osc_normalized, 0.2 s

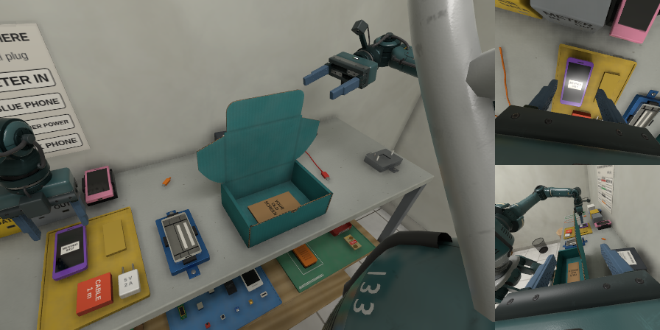R 548 -203 287, -12 95 -30, 99 12 0, 84. L 508 404 77, 0 1 -100, 11 -99 -1, 73. Base. Camera 79 184 499, 72 -31 -62, -37 -93 4

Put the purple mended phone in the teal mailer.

[0.000, 0.000, 0.000, 0.000, 0.000, 0.000, -0.53, -0.075, -0.005, -0.146, 0.001, -0.001, 0.007, -0.33, 0.000, 0.000, 0.000]
